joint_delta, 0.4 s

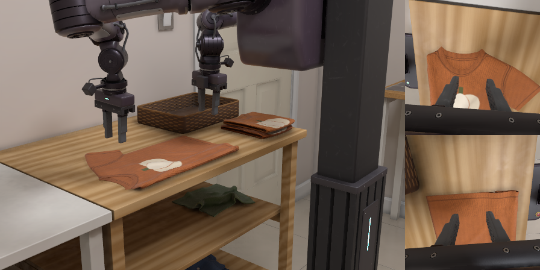R joints 70 42 -84 99 -83 -18 54, 466 -174 944, 5 0 -100, -100 0 -5, 45. L joints 77 48 -94 101 -77 -13 51, 465 212 944, 5 0 -100, 100 0 5, 46. Torso joints 835. Base. Camera -588 1053 1341, 63 -72 -29, -75 -66 -1

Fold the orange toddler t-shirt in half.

R504492488481513503489500 L503491488483512503492500 B500500500
